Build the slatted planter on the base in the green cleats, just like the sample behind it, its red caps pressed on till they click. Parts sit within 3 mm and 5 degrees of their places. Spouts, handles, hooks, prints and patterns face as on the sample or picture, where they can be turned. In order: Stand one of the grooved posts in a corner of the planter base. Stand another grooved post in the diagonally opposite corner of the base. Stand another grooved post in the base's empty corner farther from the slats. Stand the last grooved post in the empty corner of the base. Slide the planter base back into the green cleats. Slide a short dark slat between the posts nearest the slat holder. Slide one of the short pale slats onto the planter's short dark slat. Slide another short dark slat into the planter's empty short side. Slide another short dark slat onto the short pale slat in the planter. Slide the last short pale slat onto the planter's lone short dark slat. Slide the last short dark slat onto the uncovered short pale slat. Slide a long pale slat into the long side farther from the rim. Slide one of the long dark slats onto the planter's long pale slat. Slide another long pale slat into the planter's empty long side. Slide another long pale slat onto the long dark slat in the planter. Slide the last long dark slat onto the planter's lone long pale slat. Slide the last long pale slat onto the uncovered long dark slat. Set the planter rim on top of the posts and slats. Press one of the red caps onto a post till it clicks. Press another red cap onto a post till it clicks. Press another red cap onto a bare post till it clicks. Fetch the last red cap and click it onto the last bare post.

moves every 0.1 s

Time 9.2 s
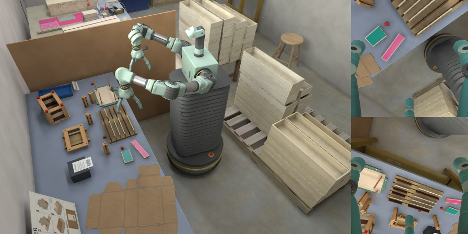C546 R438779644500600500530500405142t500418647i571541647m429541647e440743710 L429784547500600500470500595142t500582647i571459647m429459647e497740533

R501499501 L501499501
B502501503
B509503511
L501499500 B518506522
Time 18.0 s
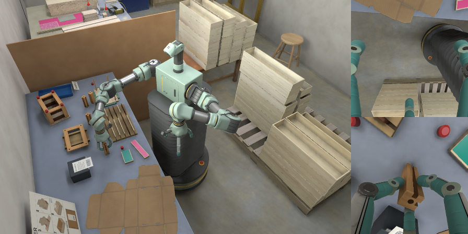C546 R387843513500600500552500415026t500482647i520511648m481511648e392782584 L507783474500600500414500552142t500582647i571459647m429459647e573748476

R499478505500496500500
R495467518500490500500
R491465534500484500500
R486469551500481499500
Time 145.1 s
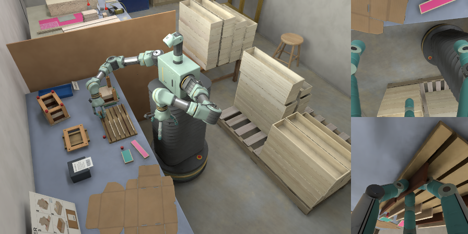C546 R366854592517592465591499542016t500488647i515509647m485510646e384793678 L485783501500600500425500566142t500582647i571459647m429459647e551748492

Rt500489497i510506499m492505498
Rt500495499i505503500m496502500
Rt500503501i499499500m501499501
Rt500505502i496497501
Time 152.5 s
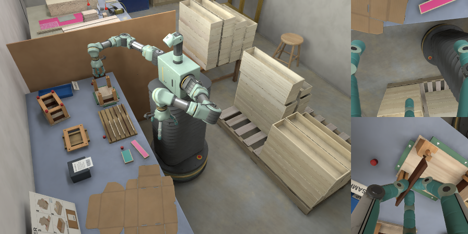C546 R349824681497600503543504410010t500491647i513508646m487507647e404772726 L485783501500600500425500566142t500582647i571459647m429459647e550748492

hold
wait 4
R501498499
hold
hold
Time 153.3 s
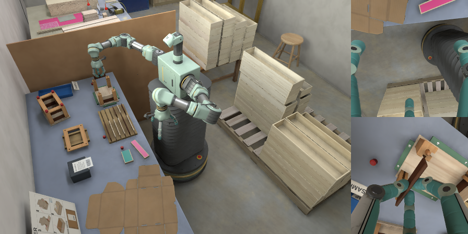C546 R350824681497600503543504410010t500491647i513508646m487507647e404772726 L485783501500600500425500566142t500582647i571459647m429459647e550748492

R502499500502501499500
R503501500504502497500
R502503500504502496500
R501504500503501497500
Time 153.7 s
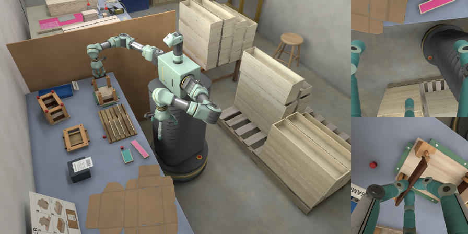C546 R350825681501600507541506409010t500491647i513508646m487507647e402772724 L485783501500600500425500566142t500582647i571459647m429459647e550748492

R500504500
R499503499501500499500
R499502499500500500500
R500501499499500501500
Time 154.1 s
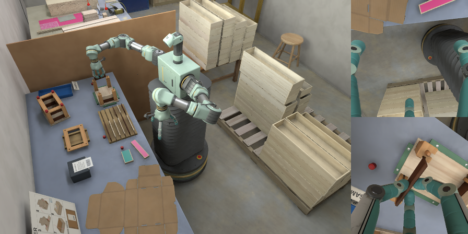C546 R349826681502600508541506409010t500491647i513508646m487507647e401772723 L485783501500600500425500566142t500582647i571459647m429459647e550748492

R502501500498500504500
R503502501497500506500
R504504502497500506500
R504506502497500505500
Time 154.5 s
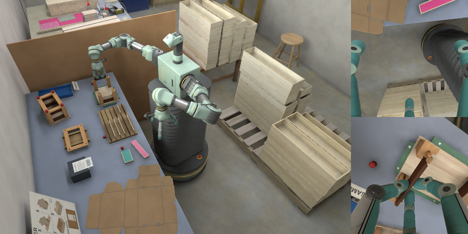C546 R350828681496600505541506409010t500491647i513508646m487507647e404773726 L485783501500600500425500566142t500582647i571459647m429459647e550748492

R503511501
R502517501
R502526500
R501532500
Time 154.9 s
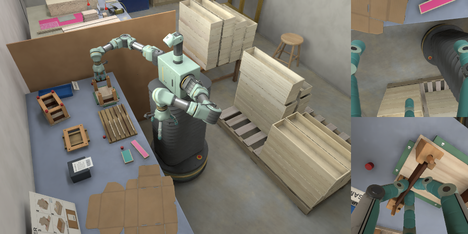C546 R350835681494600504541506409010t500491647i513508646m487507647e405774728 L485783501500600500425500566142t500582647i571459647m429459647e550748492

R501537500
R501536500
R502532500
R501525500
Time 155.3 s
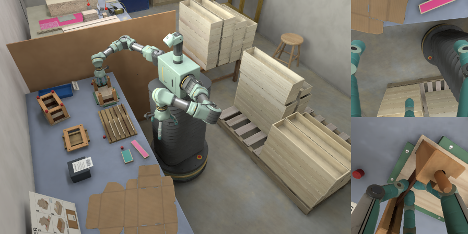C546 R350847681494600504541506409010t500491647i513508646m487507647e404777727 L485783501500600500425500566142t500582647i571459647m429459647e550748492

R501517500
R501511501
R501505501
hold
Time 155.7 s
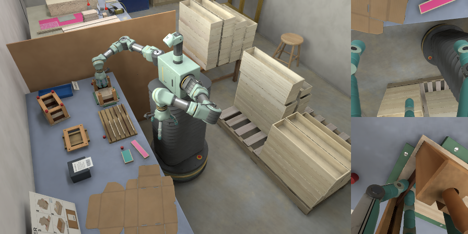C546 R350852681494600504541506409010t500491647i513508646m487507647e404779727 L485783501500600500425500566142t500582647i571459647m429459647e550748492

R501499500
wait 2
Rt500489498i509505499m491505499
hold
Rt500489497i508505498m492505498
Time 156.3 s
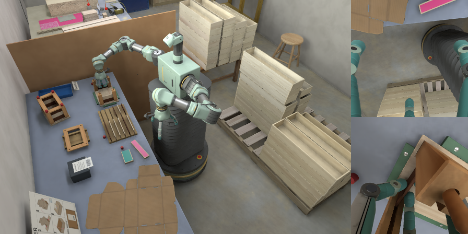C546 R350852681494600504541506409022t500484645i517510645m482510646e404779727 L485783501500600500425500566142t500582647i571459647m429459647e550748492

Rt500485499i508505500m491505500
Rt500491501i504502502m496503501
Rt500496502m498501501
Rt500501502i500500502m501500501
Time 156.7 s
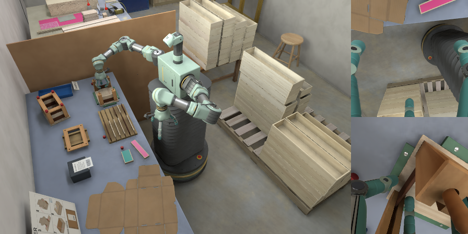C546 R350852681494600504541506409040t500472645i524514646m476514646e404779727 L485783501500600500425500566142t500582647i571459647m429459647e550748492

hold
hold
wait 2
R501488500
R501476500
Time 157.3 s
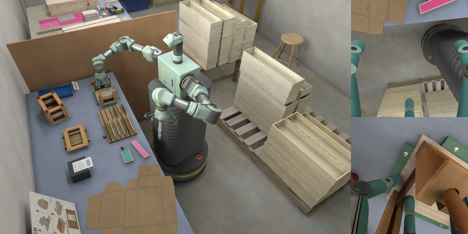C546 R350851681494600504541506409038t500473646i523514647m477514647e404779727 L485783501500600500425500566142t500582647i571459647m429459647e550748492

R501458500
R501446500
R502439499501495500500
R503441497501490500500e498484497
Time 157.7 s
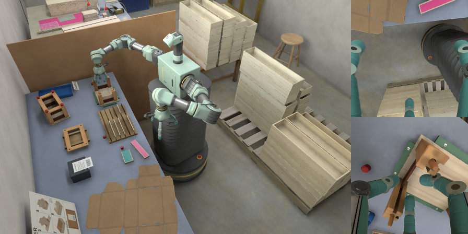C546 R350835681494600504541506409038t500473646i523514647m477514647e405775728 L485783501500600500425500566142t500582647i571459647m429459647e550748492

R507452490501484500500
R511464481501480499500
R517480469501477499500
R522491460501476499500
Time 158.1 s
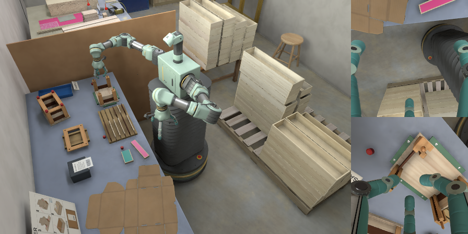C546 R353822676494600503560507420038t500473646i523514647m477514647e403771726 L485783501500600500425500566142t500582647i571459647m429459647e551747492

R525500454501476499500
R527504450501476499500
R528506449500476499500e483496473
R528507449500476499500
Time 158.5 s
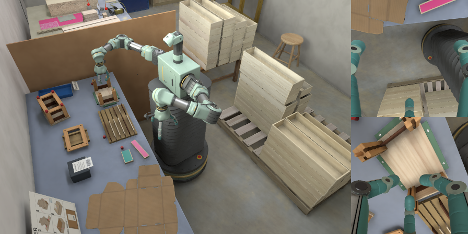C546 R360822661494600503578507438038t500473646i523514647m477514647e398771719 L485783501500600500425500566142t500582647i571459647m429459647e551747492

R528507449500476499500
R528506449500476498500
R528506449500476498500
R528507449500477498500
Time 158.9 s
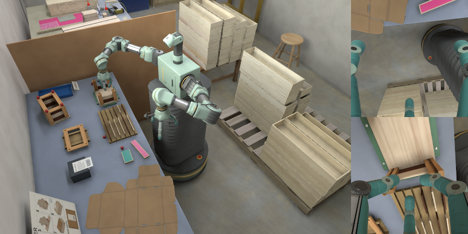C546 R370825641495600502594505466038t500473646i523514647m477514647e392770708 L485783501500600500425500566142t500582647i571459647m429459647e550748492

R528506449500476499500
R528507449500477498500
R526508452500476498500
R524511455500476498500
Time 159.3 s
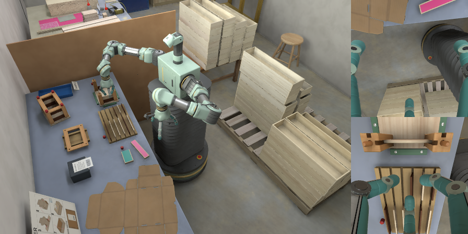C546 R378828625496600501599504490038t500473646i523514647m477514647e386770693 L485783501500600500425500566142t500582647i571459647m429459647e550748492

R521516462500476499500
R518522468500477499500
R514528476500477498500
R510533482499477498500
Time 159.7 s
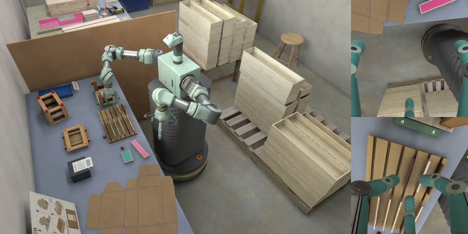C546 R385835610498600501598502522038t500473646i523514647m477514647e383773680 L485783501500600500425500566142t500582647i571459647m429459647e551748492

R506532490499480498500
R503528496499485499500
R501520500
R501513501500497500500
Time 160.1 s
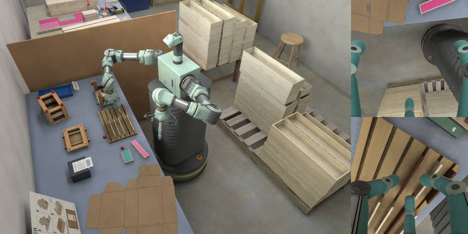C546 R386845607500600500592500540038t500473646i523514647m477514647e383778677 L485783501500600500425500566142t500582647i571459647m429459647e551748492

R501507501500499500500
hold
hold
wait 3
R500499502
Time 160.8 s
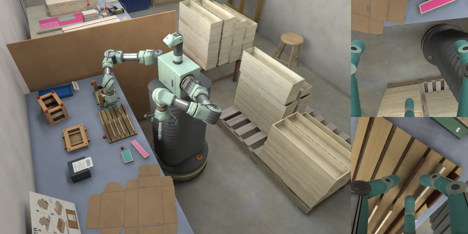C546 R386848607500600500591500542038t500473646i523514647m477514647e383780677 L485783501500600500425500566142t500582647i571459647m429459647e551748492

hold
hold
hold
R502505503
R503510504
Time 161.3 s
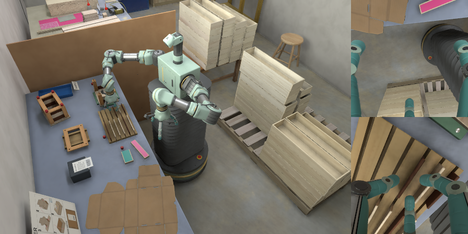C546 R386848608500600500591500542038t500473646i523514647m477514647e383780678 L485783501500600500425500566142t500582647i571459647m429459647e551748492

R503515504
R502514502
R501510501
hold
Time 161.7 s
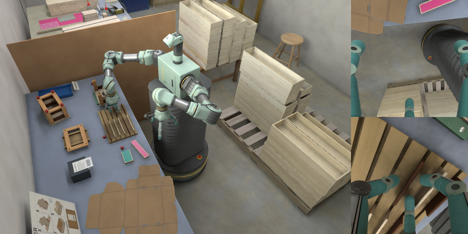C546 R387853608500600500591500542038t500473646i523514647m477514647e383783678 L485783501500600500425500566142t500582647i571459647m429459647e551748492

hold
hold
Rt500508500i492495500m508495500
Rt500512502i490494500m510494500
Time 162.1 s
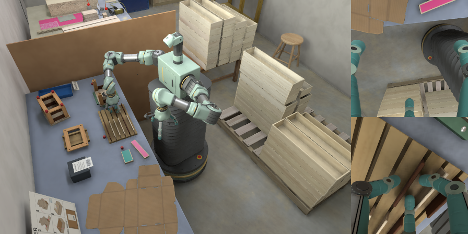C546 R387854608500600500591500542035t500475646i522513647m478513647e383783678 L485783501500600500425500566142t500582647i571459647m429459647e551748492

Rt500513501
Rt500513500
hold
Rt500505499
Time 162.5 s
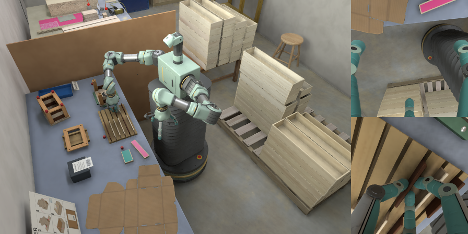C546 R387853608500600500591500542013t500490648i514509647m486509647e383783678 L485783501500600500425500566142t500582647i571459647m429459647e551748492

Rt500506498i499499500
Rt500507496i498498499m501498499
Rt500509495i498496499m502496499
Rt500509494i498495498m502495499
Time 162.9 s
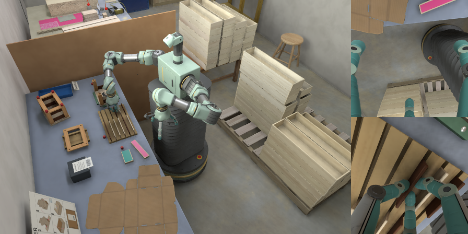C546 R387853608500600500591500542011t500492647i514509647m486509647e383783678 L485783501500600500425500566142t500582647i571459647m429459647e551748492

Ri498493498m502493499
Ri497492498m502492499
hold
R500497501
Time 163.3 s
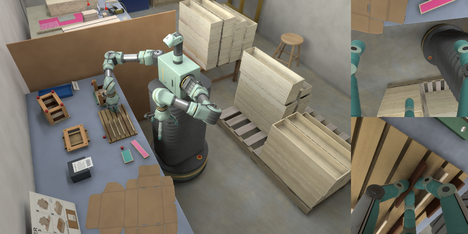C546 R387853608500600500591500542011t500491646i513508647m487508648e383783678 L485783501500600500425500566142t500582647i571459647m429459647e551748492

R500488501
R500478501500501500500
R500469501500505500500
R500467502500511500500
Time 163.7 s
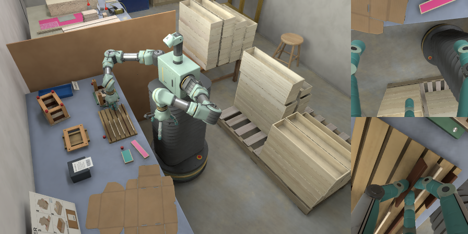C546 R387847609500600500592500539011t500491646i513508647m487508648e383780678 L485783501500600500425500566142t500582647i571459647m429459647e551748492

R499468505500517500500
R496471508499521500500
R493475513499523500500
R490478517499524500500
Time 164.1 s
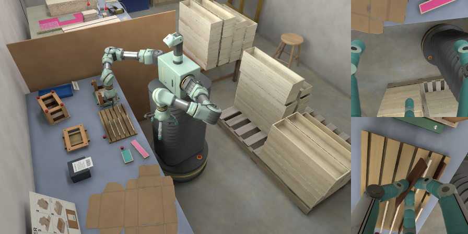C546 R385837611500600499599500516011t500491646i513508647m487508648e383776681 L485783501500600500425500566142t500582647i571459647m429459647e551748492

R489480520500525499500
R488481522500525499500
R488481522500524499500
R488481522500524500500
